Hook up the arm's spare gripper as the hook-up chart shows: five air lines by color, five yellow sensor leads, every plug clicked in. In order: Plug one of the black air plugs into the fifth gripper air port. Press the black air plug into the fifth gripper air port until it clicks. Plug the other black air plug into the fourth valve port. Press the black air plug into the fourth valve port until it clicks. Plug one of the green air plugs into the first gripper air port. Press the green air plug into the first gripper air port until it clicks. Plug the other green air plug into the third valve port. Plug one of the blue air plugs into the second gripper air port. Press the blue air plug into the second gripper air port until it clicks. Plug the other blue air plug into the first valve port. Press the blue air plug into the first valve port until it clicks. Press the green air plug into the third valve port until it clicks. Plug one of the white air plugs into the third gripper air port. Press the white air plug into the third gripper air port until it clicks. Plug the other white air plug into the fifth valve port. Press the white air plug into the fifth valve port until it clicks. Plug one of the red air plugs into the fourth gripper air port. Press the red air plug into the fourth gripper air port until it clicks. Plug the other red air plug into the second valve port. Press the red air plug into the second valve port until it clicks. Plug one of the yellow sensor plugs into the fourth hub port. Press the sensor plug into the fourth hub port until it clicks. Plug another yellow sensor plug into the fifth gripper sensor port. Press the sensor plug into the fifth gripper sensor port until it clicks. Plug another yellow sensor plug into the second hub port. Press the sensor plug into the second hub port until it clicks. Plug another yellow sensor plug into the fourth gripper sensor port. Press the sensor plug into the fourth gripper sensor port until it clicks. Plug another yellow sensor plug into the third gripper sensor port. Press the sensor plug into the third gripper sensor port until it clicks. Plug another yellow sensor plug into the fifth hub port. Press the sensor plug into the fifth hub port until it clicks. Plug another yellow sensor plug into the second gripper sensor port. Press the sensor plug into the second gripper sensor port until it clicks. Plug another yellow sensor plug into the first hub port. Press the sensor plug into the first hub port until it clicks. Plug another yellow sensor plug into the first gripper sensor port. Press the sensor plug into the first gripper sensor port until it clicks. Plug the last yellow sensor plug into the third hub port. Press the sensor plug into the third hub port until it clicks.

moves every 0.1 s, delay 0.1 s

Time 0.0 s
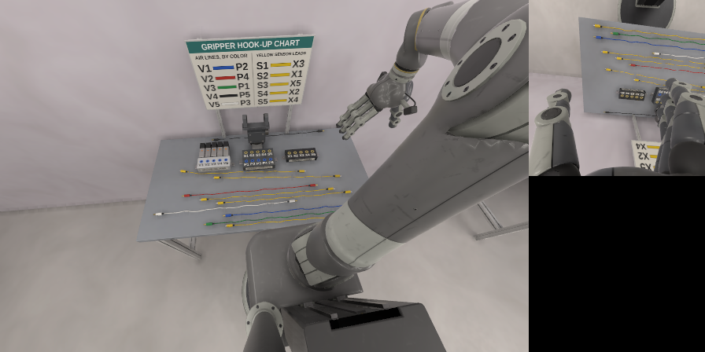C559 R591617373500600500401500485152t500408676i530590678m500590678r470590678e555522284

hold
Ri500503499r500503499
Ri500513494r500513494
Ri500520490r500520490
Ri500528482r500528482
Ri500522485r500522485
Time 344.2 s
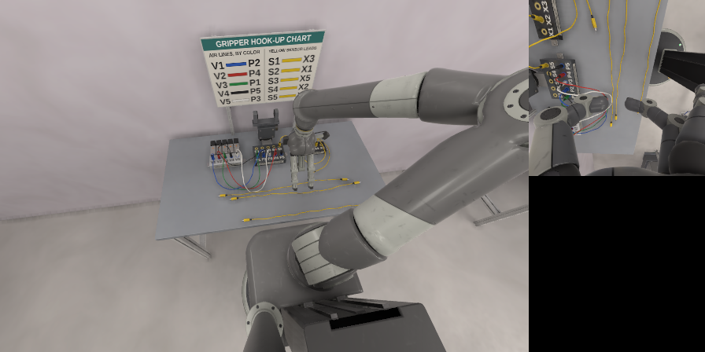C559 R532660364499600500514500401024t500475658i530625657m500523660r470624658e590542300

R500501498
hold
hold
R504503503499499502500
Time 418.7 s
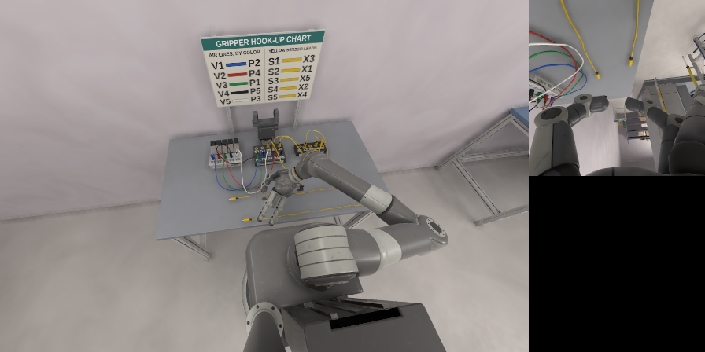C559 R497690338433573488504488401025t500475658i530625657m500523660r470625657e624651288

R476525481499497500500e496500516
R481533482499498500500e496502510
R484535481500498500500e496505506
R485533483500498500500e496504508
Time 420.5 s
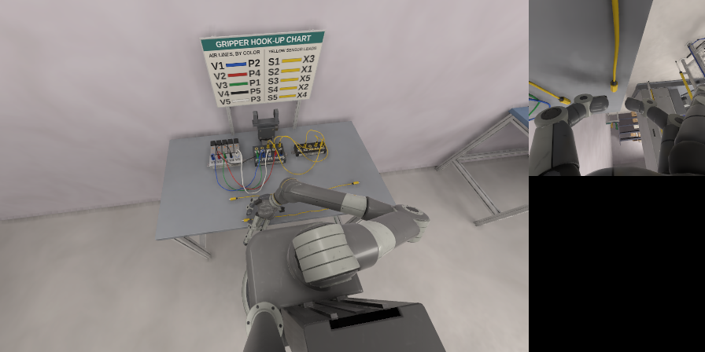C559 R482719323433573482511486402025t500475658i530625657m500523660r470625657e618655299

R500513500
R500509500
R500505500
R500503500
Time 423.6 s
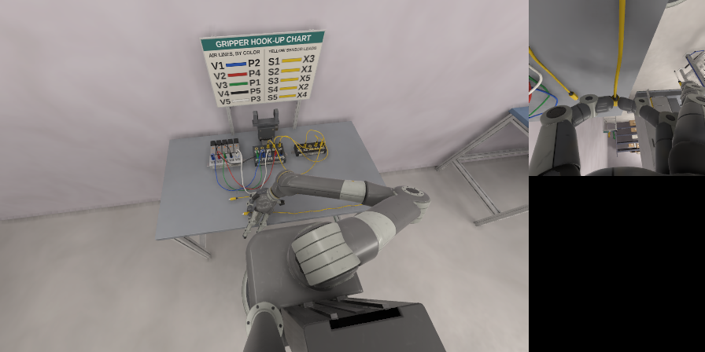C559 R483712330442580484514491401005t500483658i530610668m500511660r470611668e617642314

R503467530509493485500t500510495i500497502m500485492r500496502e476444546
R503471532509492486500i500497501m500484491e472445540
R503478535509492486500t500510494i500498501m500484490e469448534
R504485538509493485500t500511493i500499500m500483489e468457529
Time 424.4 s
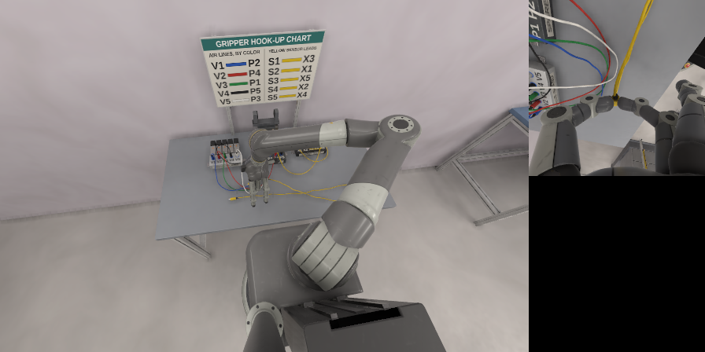C559 R487693361485599501536506407005t500483658i530604671m500511661r470605671e592601346

R506498543509493485500t500513492i500499501m500479487r500498501e466481516
R506499542509492485500e465485515
R506499543510492485500t500514491i500498501m500478485r500498501e466487513
R506499543510493485500i500498501r500498501e467491512
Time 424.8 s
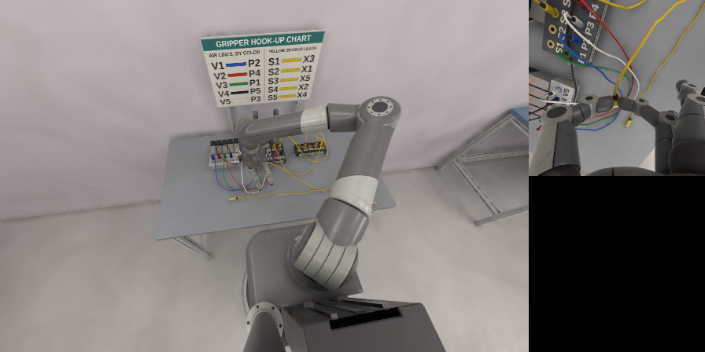C559 R490692381507599513548508413005t500483658i530604672m500511661r470604672e577593353

R507499542510493485500e468495511
R507500542509493485500t500515490i500498501m500476484r500497502e469497510
R507500543510493485500e470499509
R507500542510493485500t500516489i500497502m500475482r500497502e470504509
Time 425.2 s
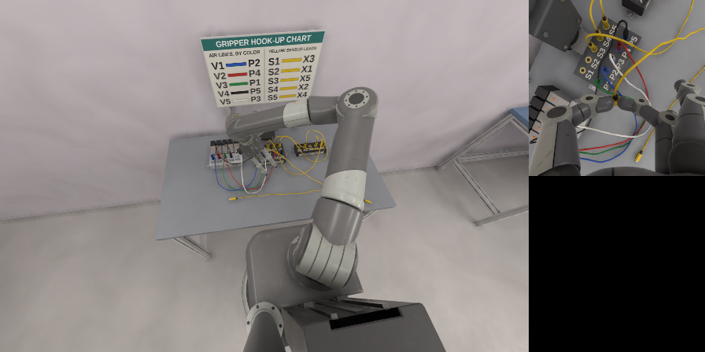C559 R493691400526592528560507420005t500483658i530602673m500511661r470602673e563590358

R507500542510492485500e473506508
R507503539509492486500t500517488i500497502m500474481r500497501e476508507
R506508534508493486500e478513507
R505514526508494488500t500518488i500498501m500473480r500497501e480517507
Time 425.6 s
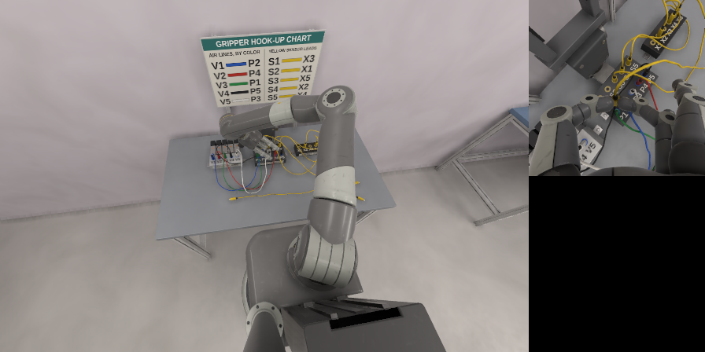C559 R495691419541580544570503428005t500483658i530599675m500511661r470599675e551592362

R504521517507495490500e482518506
R503525509506496492500e485519505
R502526503505497494500e487522505
R501524499503497495500t500519488i500498500m500471479r500498501
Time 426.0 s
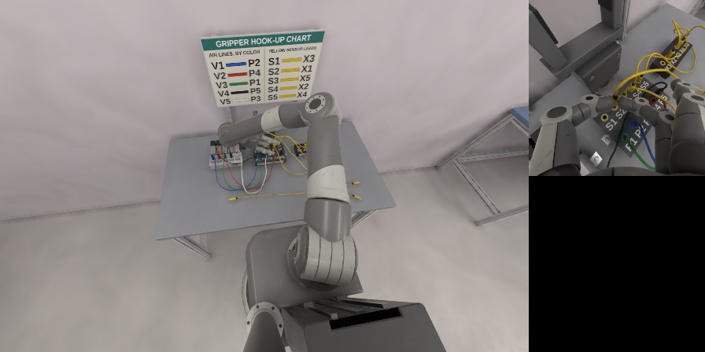C559 R497698428550568555575498434005t500483658i530597676m500511661r470596675e542599364

R501517499502498497500t500517489m500473481
R501509499t500515491i500497501m500477485r500497501
Rt500517490m500474482r500498501
Rt500518489m500472480
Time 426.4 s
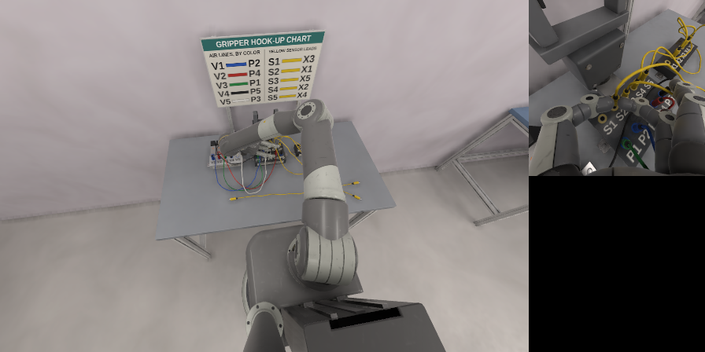C559 R497705428552563558577496436005t500483659i530595676m500511661r470595676e539605365

Rt500519488m500471479
hold
R500501500i500514493r500515492
Ri500516491r500516491
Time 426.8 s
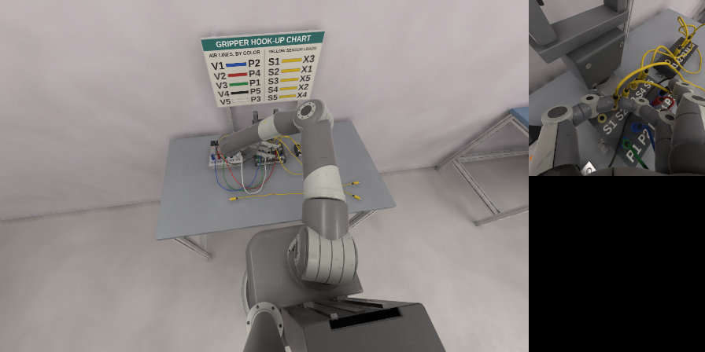C559 R497706428551563558577496436004t500483659i530594677m500511662r470595676e539605365

Ri500516491r500516491
Ri500515490r500515489
R501500500i500515489r500515489
Ri500513490r500513490
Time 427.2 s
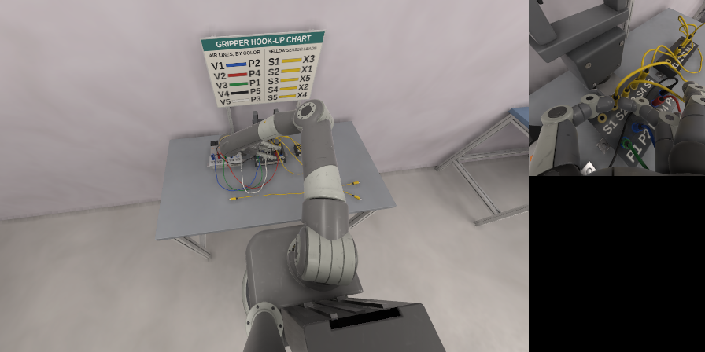C559 R497706428551563558577497436004t500483659i530612667m500511662r470612667e539605365

Ri500510492
Rr500504496
hold
hold
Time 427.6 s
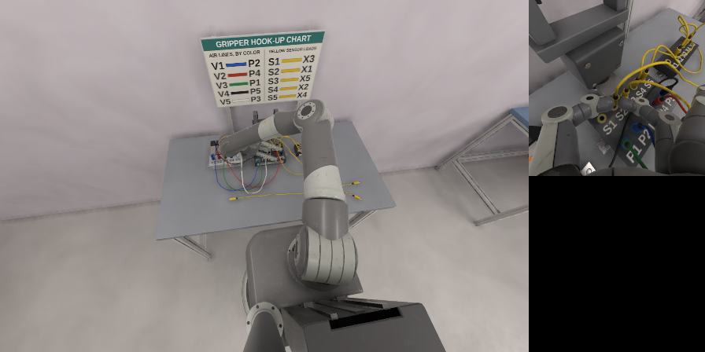C559 R497706428551563558577497436004t500483659i530626655m500511662r470625657e539605365

hold
hold
R499502499502500500500
R499504499504500501500
R499506499
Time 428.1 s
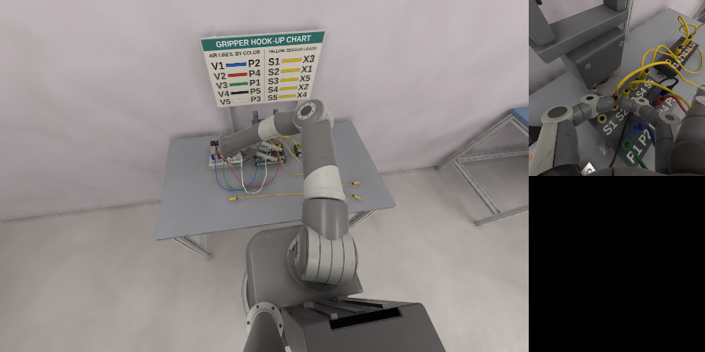C559 R497706428551563559577498436004t500483659i530627655m500511662r470626656e539605365

R499507500502500500500
R499507500502500500500
R500507500
R500507500
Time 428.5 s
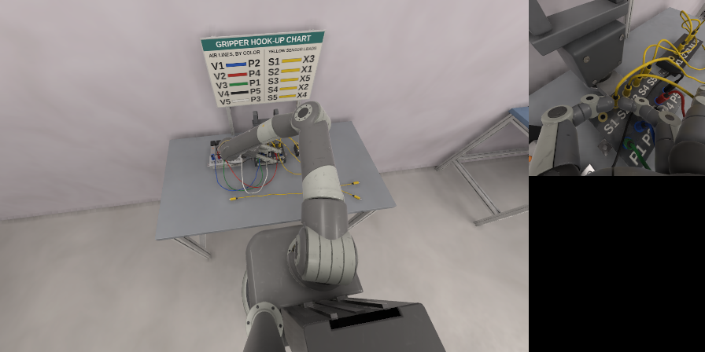C559 R497709428551561561577501436004t500483659i530627655m500511662r470626655e537607366

R500507500
hold
hold
hold
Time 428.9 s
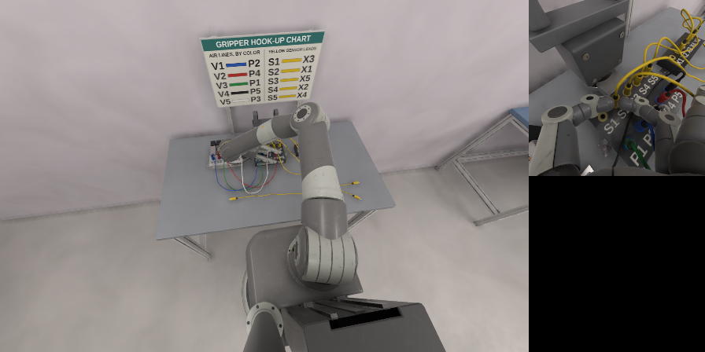C559 R496710428551560561577501436004t500483659i530627655m500511661r470626655e537608366

R501502500t500500499i500498502m500490493r500499502
R501500500t500493500m500510498
R501499501498500501500t500492499m500513497r500498502e506502500
R501498502496499502500t500493499m500515499
R503498503493499503500t500497499m500507501r500499501
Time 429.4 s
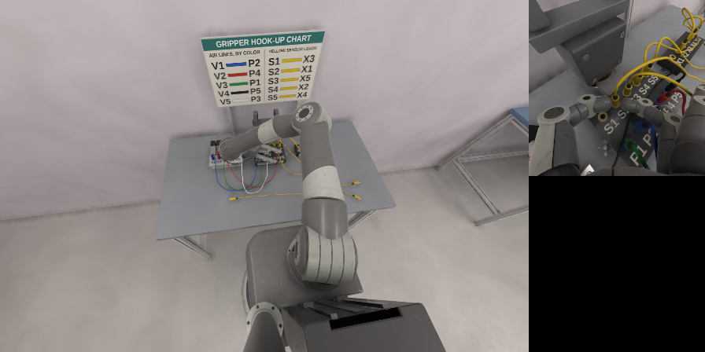C559 R497710428550563560577500436017t500478659i530625657m500519659r470625657e538608366

R503498504491500504500t500500499
R503498504492500504500
R502498503495500503500t500501500m500499501
R501499502497500502500m500498501
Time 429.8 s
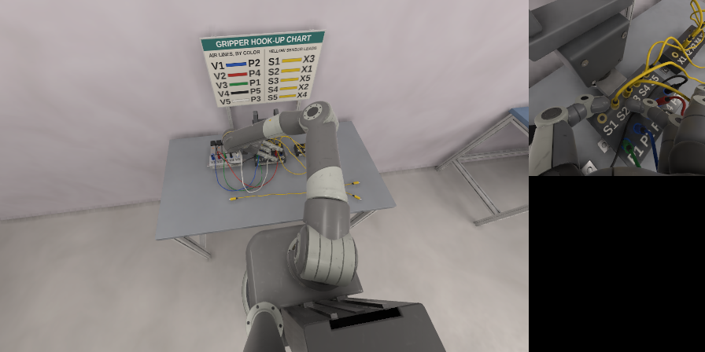C559 R498709429546571552577497436023t500477657i530625657m500523660r470625657e544607365

hold
Rm500498500
Rt500501500m500498500
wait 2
Rm500499500
R501501500
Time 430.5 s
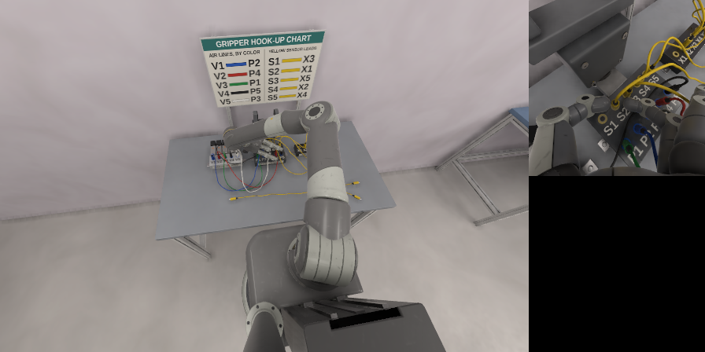C559 R498709430546573551577496436019t500478658i530625657m500520660r470624657e545607365

hold
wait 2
R499500500t500505500m500494499
Rm500495500
Rm500495500
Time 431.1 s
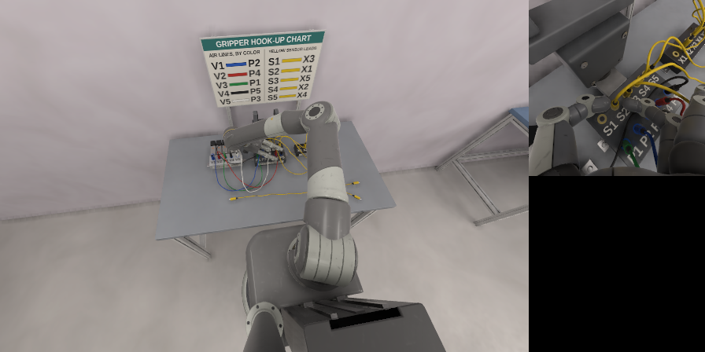C559 R498709430546573551577496436017t500478658i530625657m500519660r470624657e545607365

R500500501t500504500m500495500
Rt500500501m500495500
Rt500502498m500495497
Rt500509495i500496503m500484491r500496503
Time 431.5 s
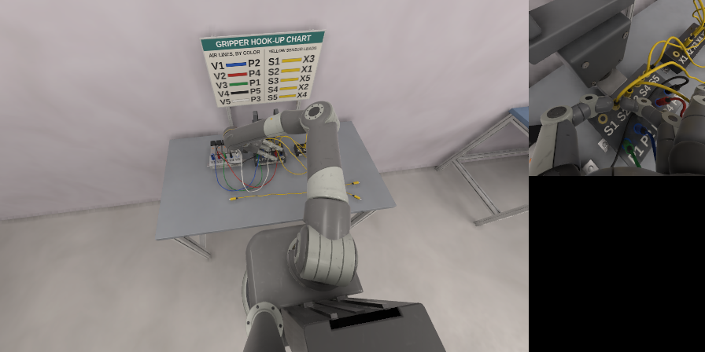C559 R498709430546573551577496436009t500482658i530625657m500514661r470624657e545607365

Rt500516490i500493506m500475483r500493506
Rt500517490i500492507m500474482r500493506
Ri500492506r500492506
Ri500492506m500473482r500492506
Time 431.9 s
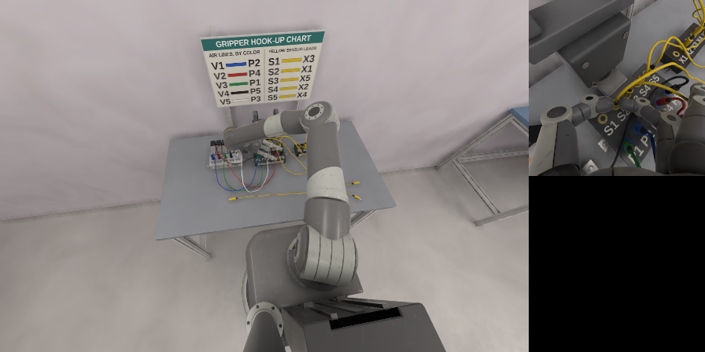C559 R498709430546573551577496436006t500483657i530619662m500513660r470619662e545607365

Rt500517490i500492506r500492506
Ri500492505r500492505
Ri500496502m500472481r500497502
Ri500510493r500512490
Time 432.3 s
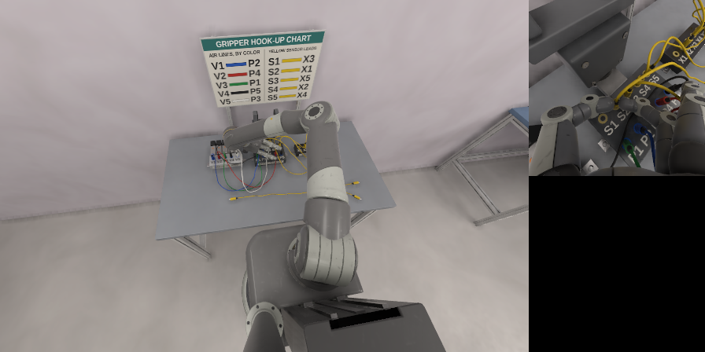C559 R498709430546573551577496436005t500484658i530610669m500513660r470612667e545607365

Ri500514489r500515488
Ri500514489
Ri500506495
hold
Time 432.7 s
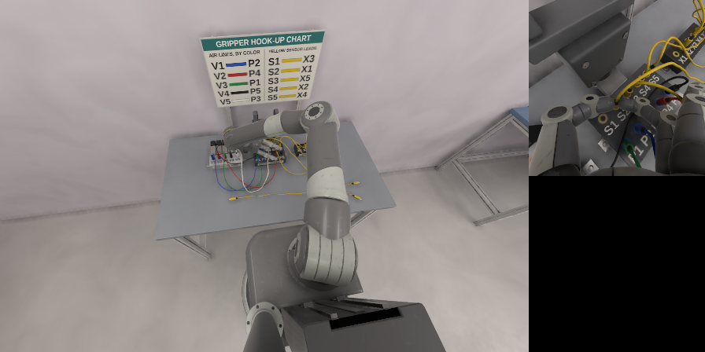C559 R498709430546573551577496436005t500484658i530618663m500513661r470623659e545607365

Ri500506495
Ri500505495
hold
hold
